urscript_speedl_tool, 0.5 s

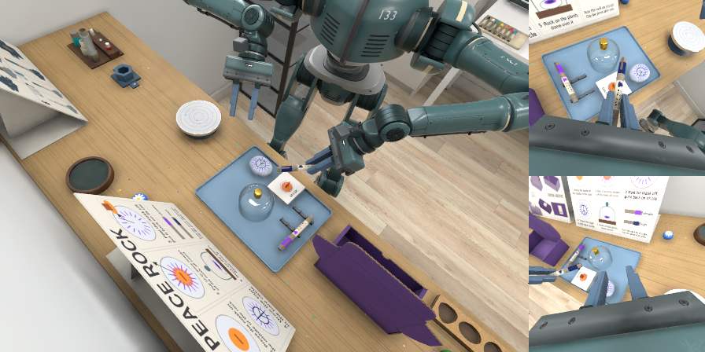R 2 559 502, -13 63 -76, -99 0 16, 33. L 181 625 405, -62 78 -5, -7 1 100, 12. Base. Camera 743, 9 86 51, 100 -10 0

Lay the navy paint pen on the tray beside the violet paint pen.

speedl(in_tool([-0.018, 0.013, 0.016, -0.40, -0.03, 0.32]), a=5) # right
rq_move(179) # right
speedl(in_tool([0.020, -0.121, 0.056, 0.78, 0.16, -0.88]), a=5) # left
rq_move(254) # left
set_base([0.000, 0.000, 0.000])
